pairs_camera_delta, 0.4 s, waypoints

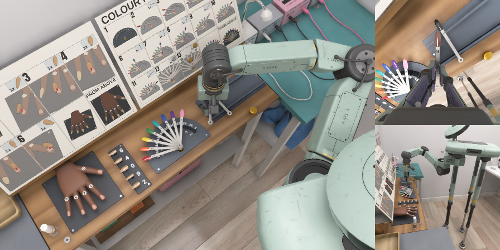R 70 -56 1091, 0 41 91, 100 -1 1, 7. Base. Camera 1048, 1 -41 -91

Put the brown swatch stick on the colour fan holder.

position x=-62 y=+49 z=-21 rotation rx=-0.1 ry=+5.9 rz=+14.0 grip=-7 | base forward=+0 left=+0 turn_left=+0.0
